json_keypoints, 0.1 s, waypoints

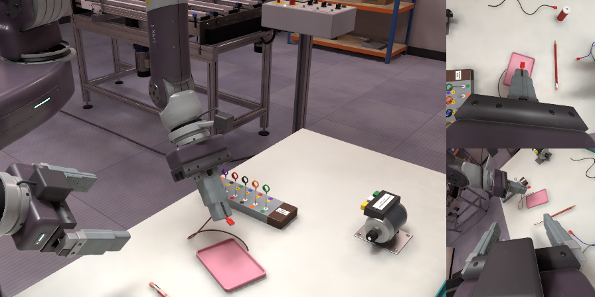R 338 -71 1041, 32 80 -51, 76 -54 -36, 94. L 442 108 944, 51 -34 -79, -55 -84 0, 3. Camera 659 -501 1397, -29 84 -46, 94 33 0
{"right": {"points": [299.1, -166.4, 1102.4, 294.4, -40.0, 1061.7, 381.2, -101.4, 1020.7]}, "left": {"points": [381.2, 148.8, 1039.6, 435.6, 98.8, 944.3, 448.2, 118.0, 944.2]}}

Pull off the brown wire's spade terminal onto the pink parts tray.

{"right": {"points": [299.5, -165.9, 1102.2, 294.7, -39.5, 1061.6, 381.7, -100.8, 1020.7]}, "left": {"points": [380.1, 147.8, 1029.6, 435.7, 99.2, 934.4, 446.6, 116.0, 934.4]}}
